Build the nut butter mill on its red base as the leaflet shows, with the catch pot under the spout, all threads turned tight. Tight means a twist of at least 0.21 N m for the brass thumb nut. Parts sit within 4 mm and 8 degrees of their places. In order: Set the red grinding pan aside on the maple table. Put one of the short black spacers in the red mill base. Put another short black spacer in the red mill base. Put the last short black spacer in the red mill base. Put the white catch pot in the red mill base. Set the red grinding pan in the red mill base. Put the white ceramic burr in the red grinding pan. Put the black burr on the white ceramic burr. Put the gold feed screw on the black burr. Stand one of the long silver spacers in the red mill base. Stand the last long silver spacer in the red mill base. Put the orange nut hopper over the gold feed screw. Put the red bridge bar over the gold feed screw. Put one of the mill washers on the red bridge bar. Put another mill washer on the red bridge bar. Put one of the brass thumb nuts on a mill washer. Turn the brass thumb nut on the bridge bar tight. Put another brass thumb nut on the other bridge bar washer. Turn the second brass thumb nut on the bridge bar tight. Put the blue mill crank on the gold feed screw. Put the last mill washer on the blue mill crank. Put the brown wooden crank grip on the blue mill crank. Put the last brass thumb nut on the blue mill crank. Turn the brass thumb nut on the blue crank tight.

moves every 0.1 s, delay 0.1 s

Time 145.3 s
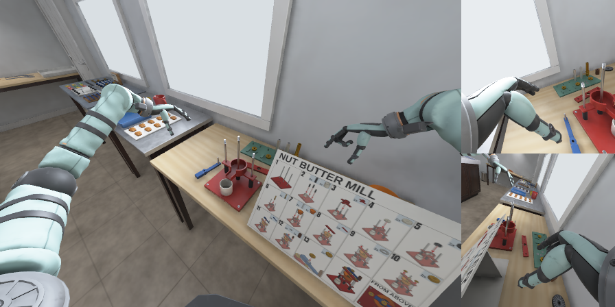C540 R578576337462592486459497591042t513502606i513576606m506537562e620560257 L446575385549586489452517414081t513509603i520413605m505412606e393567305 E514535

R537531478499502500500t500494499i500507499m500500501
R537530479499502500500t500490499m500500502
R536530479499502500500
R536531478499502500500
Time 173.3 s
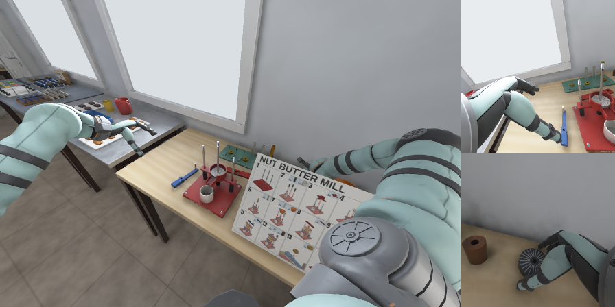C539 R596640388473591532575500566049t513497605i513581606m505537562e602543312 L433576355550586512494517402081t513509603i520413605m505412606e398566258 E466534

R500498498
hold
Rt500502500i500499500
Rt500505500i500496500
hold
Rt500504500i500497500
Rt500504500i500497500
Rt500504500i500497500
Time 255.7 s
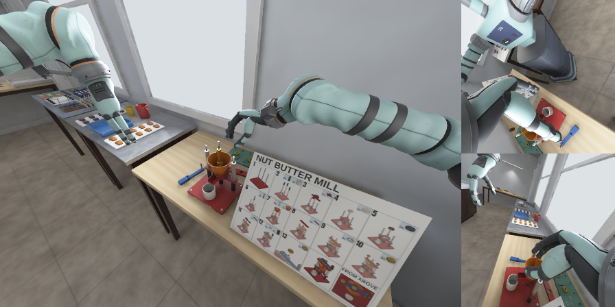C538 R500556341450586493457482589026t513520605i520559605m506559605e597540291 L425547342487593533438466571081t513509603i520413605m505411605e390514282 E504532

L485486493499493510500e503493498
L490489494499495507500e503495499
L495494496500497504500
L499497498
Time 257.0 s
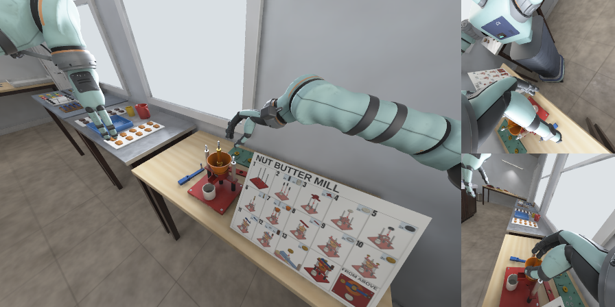C538 R500556341450586493457482589026t513520605i520559605m506559605e597540291 L418542339471591530437458565081t513509603i520413605m505411605e390511280 E504532

B499518476
L497499498500500500500 B499524468
L497499498 B499530460
B499535453
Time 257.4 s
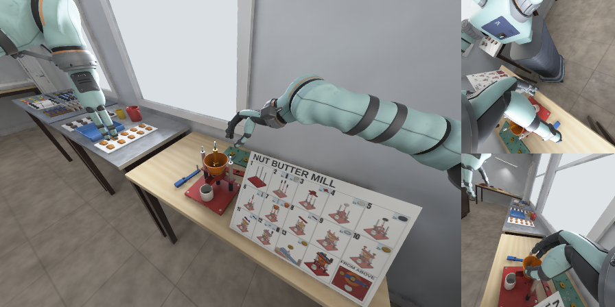C538 R499556341450586493457482589026t513520605i520559605m506559605e596540291 L418542339470591530437458565081t513509603i520413605m505411605e389511280 E504532

B499540446
B499545440
B499549435
B500552430
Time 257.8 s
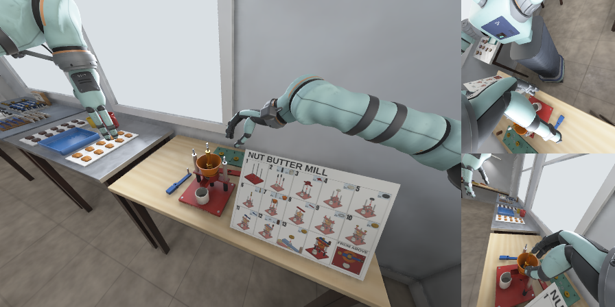C538 R499556341450586493457482589026t513520605i520559605m506559605e596540292 L418542339470591530437458565081t513509603i520413605m505411605e390511280 E504532

B500555425
B500558422
B500560421
B500561419
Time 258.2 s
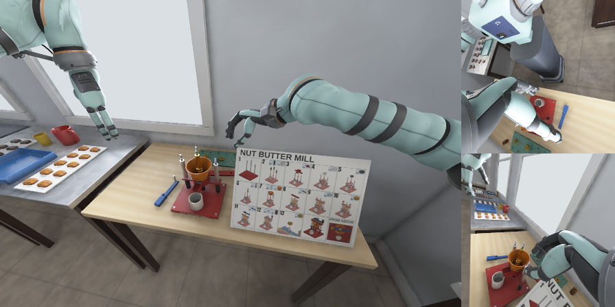C538 R500556341450586493457482589026t513520605i520559605m506559605e596540292 L418542340470591530437458565081t513509603i520413605m505411605e390511280 E504532

B500561418
B500561418
B500560420
B500558422
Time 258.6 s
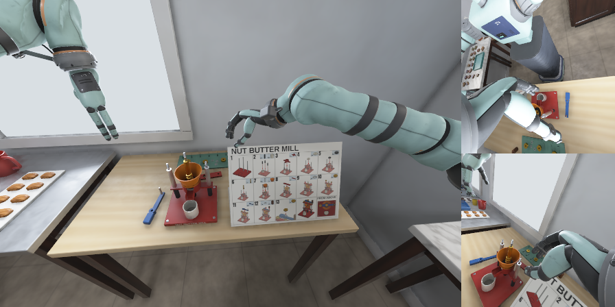C538 R500556341450586493457482589026t513520605i520559605m506559605e597540292 L418542340471591530437458565081t513509603i520413605m505411605e391511280 E504532

B500556424
B500554428
B500551432
B500547438
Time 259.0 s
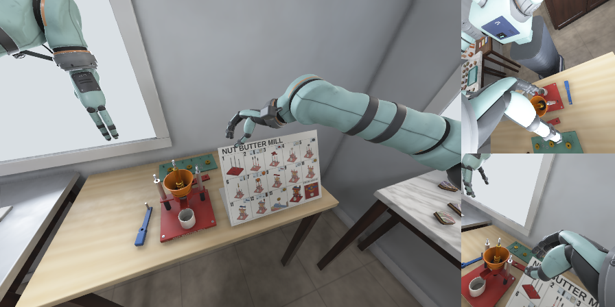C538 R500556341450586493457482589026t513520605i520559605m506559605e597540292 L418542340471591530437458565081t513509603i520413605m505411605e391511280 E504532

B499542443
B499537450
B499532457
B499527464
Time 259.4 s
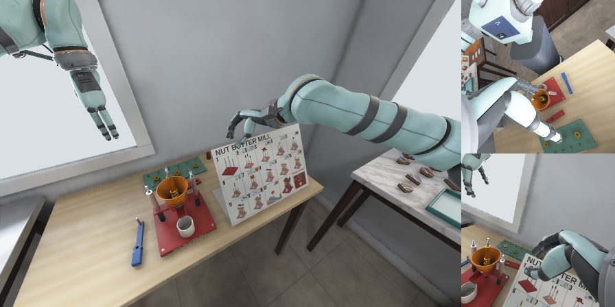C538 R500556341450586493457482589026t513520605i520559605m506559605e598540291 L418542339471591530437458565081t513509603i520413605m505411605e391511280 E504532

B499521471
B499515480
B500509488
hold
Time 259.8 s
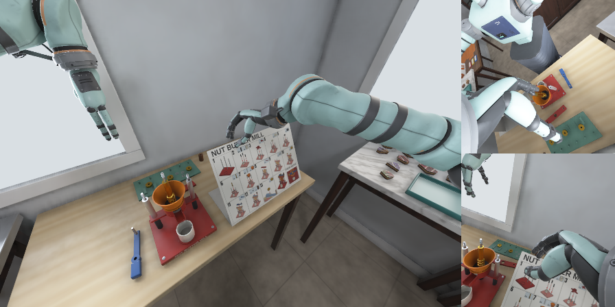C538 R500556341450586493457482589026t513520605i520559605m506559605e598540291 L418542339471591530437458565081t513509603i520413605m505411605e391511280 E504532

hold
hold
hold
hold
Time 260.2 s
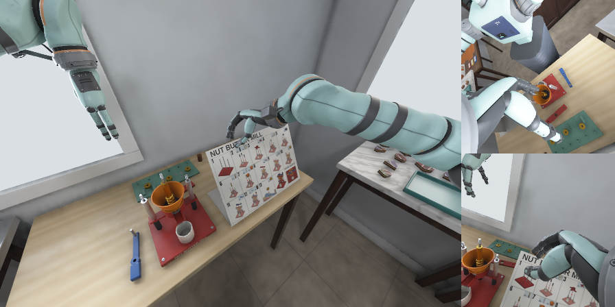C538 R500556341450586493457482589026t513520605i520559605m506559605e597540291 L418542339470591530437458565081t513509603i520413605m505411605e390511280 E504532

hold
hold
hold
hold
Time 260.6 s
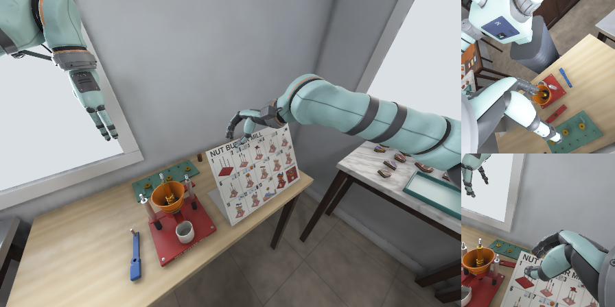C538 R500556341450586493457482589026t513520605i520559605m506559605e597540291 L418542339471591530437458565081t513509603i520413605m505411605e390511280 E504532

R501500499 L501500499
R501506499e499509503 L501505499e500510505
R501514500e500519505 L501514500e498521507
R501522501499500500500e501527507 L500522501499500500500e497528508
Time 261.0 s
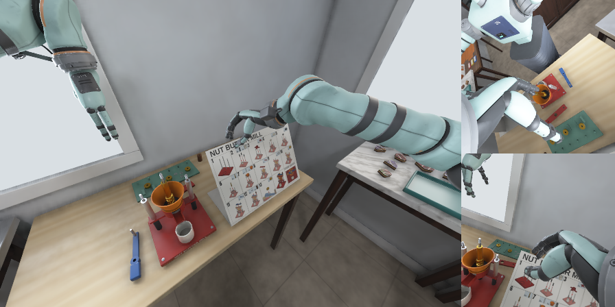C538 R499557341450586493457482589026t513520605i520559605m506559605e597540291 L418542339471591530437458565081t513509603i520413605m505411605e390512280 E504532

R500526501e501528507 L501526501e496530508
R500523500e502526507 L501523500e495529507
R501517498e502522506 L501517498e497525505
R501516496e502522506 L501516497e497525505
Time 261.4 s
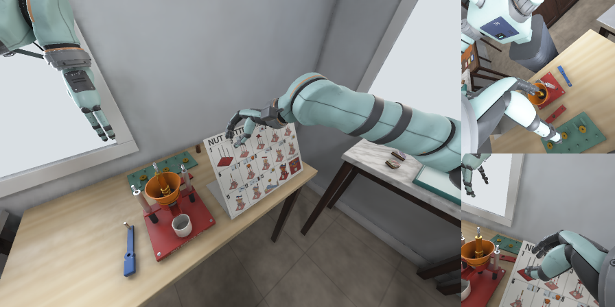C540 R499558337450586492457483589026t513520605i520559605m506559605e597542289 L418544335471591529437458565081t513509603i520413605m505411605e387514277 E504532

R501515496e502521507 L501516496e497525506
R500511498e501518507 L500512497e498524506
R500505498501500500500e501513506 L500505497501500500500e499519505
R501499497 L500499497
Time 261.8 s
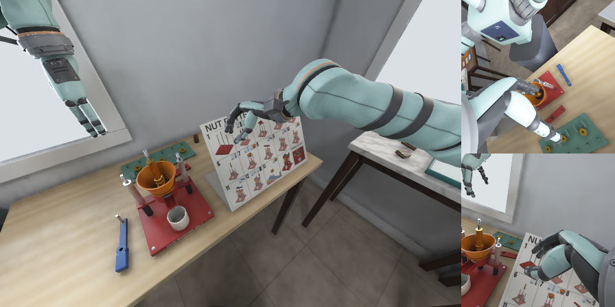C543 R499555331450586492457483589026t513520605i520559605m506559605e598540286 L417540329471591530437458565081t513509603i520413605m505411605e385514274 E504532

hold
hold
R500500498
R500500500
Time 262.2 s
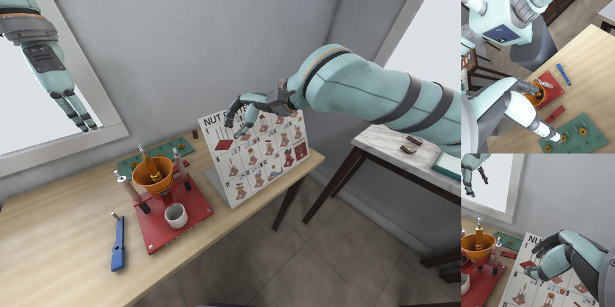C543 R499552328450586493457482589026t513520605i520559605m506559605e598538285 L417537327471591531437458565081t513509603i520413605m505411605e384514272 E504532

E509499
L501499500 E532496
E562493
E583491
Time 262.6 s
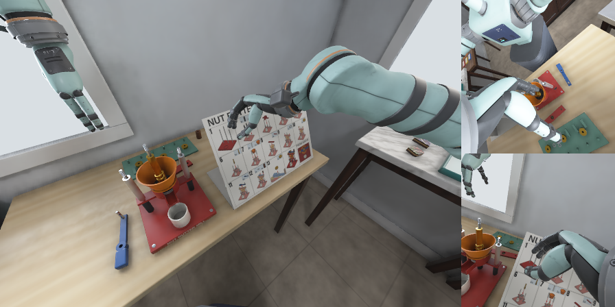C543 R502552328450586495461482590026t513520605i520559605m506559605e600538281 L421538330472591532439458567081t513509603i520413605m505411605e386514276 E506532

E584491
E561493
hold
hold
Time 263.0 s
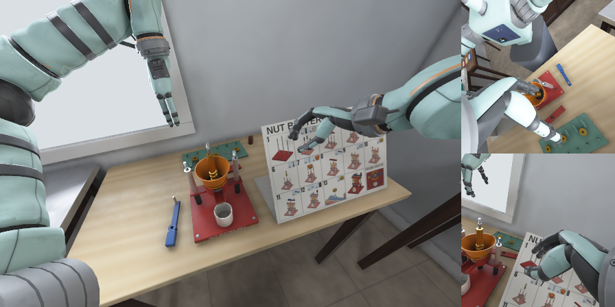C540 R534553321451586512492482598026t513520605i520559605m506559605e611539245 L457539349484591539464458583081t513509603i520413605m505411605e407515309 E525530

hold
hold
hold
hold
L504508501498500499500t500497501i500501500
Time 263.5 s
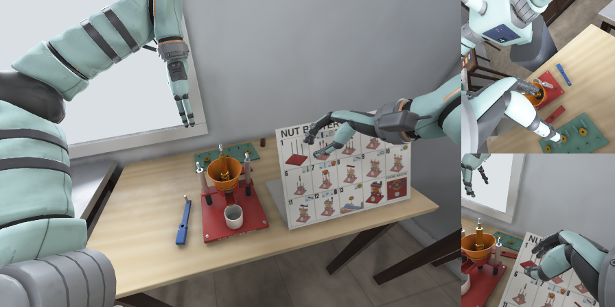C539 R538553319451586514497482598026t513520605i520559605m506559605e612539239 L463539350486591540468458585081t513509603i520413605m505411605e411515313 E528529

L509518504495500498500t500489501i500506500m500506500
L514528508492500498500t500485501i500511500m500511500
L518537511490500497500t500487500m500511499
L521543512489500496500t500491500i500509500m500511500
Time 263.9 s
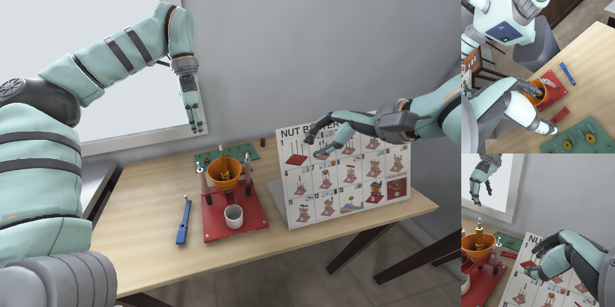C539 R539553319451586514497482598026t513520605i520559605m506559605e612539239 L468549353488594531467467588064t513498605i520422606m505419605e414518317 E528529

L522546513488501495500i500504500m500505500
L522546513488501495500i500504500m500505500
L521547513489500495500t500498500i500499500m501500500
L520548511490500496500t500492500i500501500m500503500
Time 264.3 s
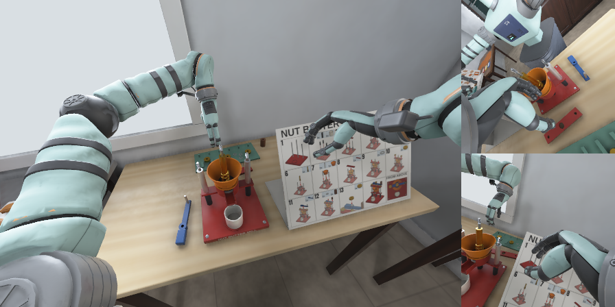C539 R538553319451586514497482598026t513520605i520559605m506559605e612539239 L477570359494599513466486593051t513491605i520428605m505427605e423529324 E528529

L517549509491500496500t499500500i500502500m500502500
L513551507494500497500t500496500m500503500
L508551504497500498500t500503500
L504548501
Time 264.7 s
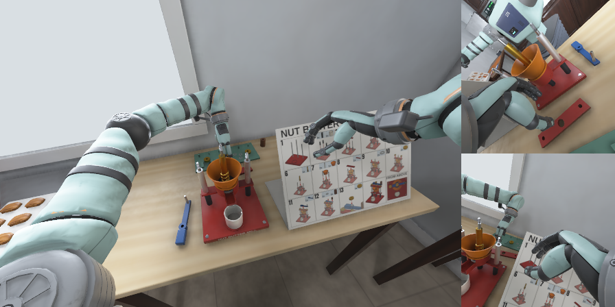C539 R538553319451586514497482598026t513520605i520559605m506559605e612539239 L484593363499600500466499594046t513488605i520430606m505429605e433542329 E528529

L501542499500500499500
L499531498
L499520498
L500509499
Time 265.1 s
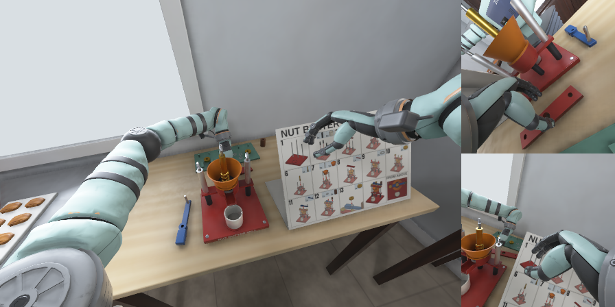C539 R538553319451586514497482598026t513520605i520559605m506559605e612539239 L485610363500600499466501594048t513490605i520430606m505430605e436552330 E528529

hold
L500498498
hold
hold
L499505497
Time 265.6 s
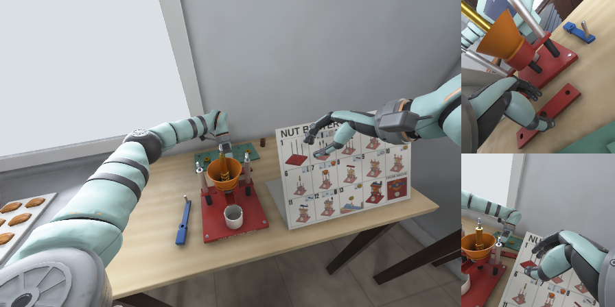C539 R538553319451586514497482598026t513520605i520559605m506559605e612539239 L485611363500600500466500594048t513490605i520430606m505430605e436554330 E528529

L499512497
L499513498
L500510498
L500505498
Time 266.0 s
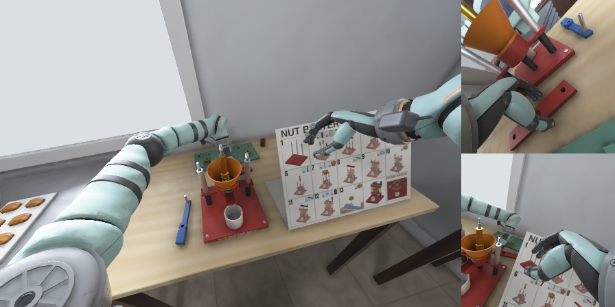C539 R538553319451586514497482598026t513520605i520559605m506559605e612539239 L485616363500600499466500594048t513490605i520430606m505430605e436556330 E528529

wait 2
Lt500501500
Lt500498500i500502500m500503500
Lt500496500i500504500m500505500
Li500504500
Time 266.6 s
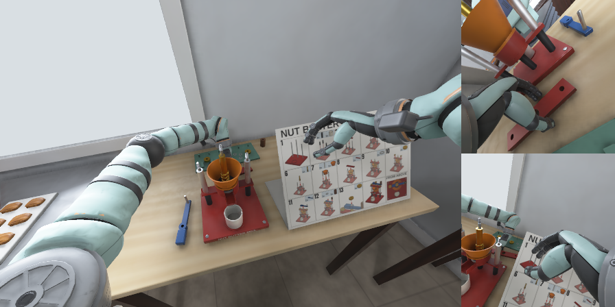C539 R538553319451586514497482598026t513520605i520559605m506559605e612539239 L485617363500600500466500594047t513490605i519430606m505430605e436557330 E528529

Lt500496500i501505500m500505500
Lt500496500i501505500m500505500
Lt500496500i500505500m500505500
Lt500496500i500506500m500505500
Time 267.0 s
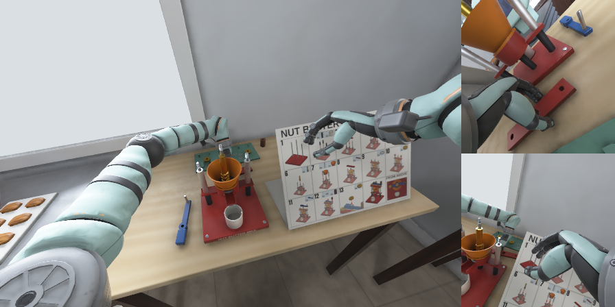C539 R538553319451586514497482598026t513520605i520559605m506559605e612539239 L485617363500600500466500594040t512489605i520436606m505437605e436557330 E528529

Lt500495500i500506500m500505500
Lt500495500i500506500m500505500
Lt500494500i500506500m500499500
Lt500493500i500506500
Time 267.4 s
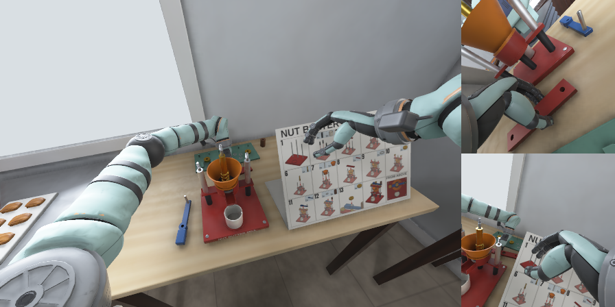C539 R538553319451586514497482598026t513520605i520559605m506559605e612539239 L485617363500600500466500594031t512486605i520442606m505442605e436557330 E528529

Lt500497499i500502499m500501499
Lt501490498i499506498m500506499
Lt501482496i498509497m500510498
Lt502477494i498511497m500510497
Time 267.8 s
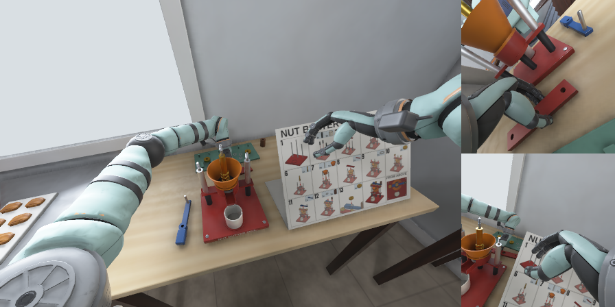C539 R538553319451586514497482598026t513520605i520559605m506559605e612539239 L485617363500600500466500594029t512485605i521444606m505443605e436557330 E528529

L500493498
L500487498t502477494i499511497m499509497
L500482498
L500481498m499510496
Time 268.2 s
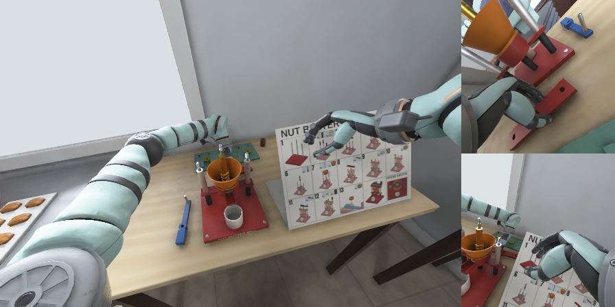C539 R538553319451586514497482598026t513520605i520559605m506559605e612539239 L484615363500600500466500594027t512483604i520444605m506444605e436555330 E528529

L500487498
hold
hold
hold
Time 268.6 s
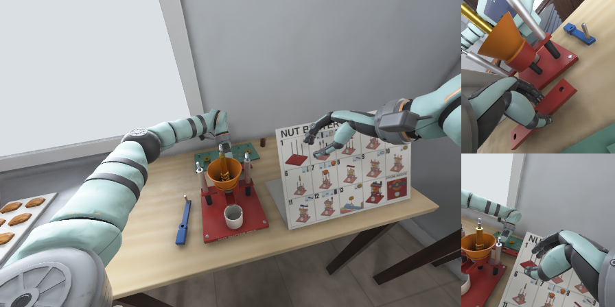C539 R538553319451586514497482598026t513520605i520559605m506559605e612539239 L485610363500600500466500594027t512483604i521445606m505444605e435553330 E528529

L500488498
L500475498
L499463496501501500500
L499453494
